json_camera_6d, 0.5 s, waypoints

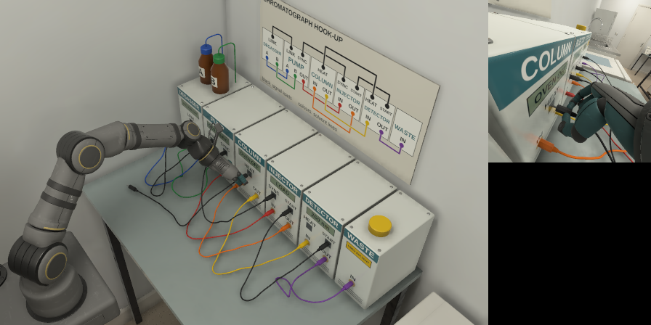R -6 51 1476, 45 41 79, 56 56 -61, 2, tips 15 28 90, 16 47 92, 6 38 53. Base. Camera 1163, -1 -73 -68
{"arm": {"position": [-0.006, 0.051, 1.476], "rotation": [0.694, -0.720, -0.022, 0.563, 0.561, -0.607], "gripper": 0.002, "thumb": [0.015, 0.028, 0.090], "index": [0.016, 0.047, 0.092], "middle": [0.006, 0.038, 0.053]}, "base": [0.000, 0.000, 0.000]}

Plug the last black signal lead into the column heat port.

{"arm": {"position": [0.002, 0.044, 1.482], "rotation": [0.693, -0.721, -0.021, 0.565, 0.560, -0.606], "gripper": 0.000, "thumb": [0.018, 0.048, 0.078], "index": [0.020, 0.028, 0.078], "middle": [0.006, 0.038, 0.053]}, "base": [0.000, 0.000, 0.000]}
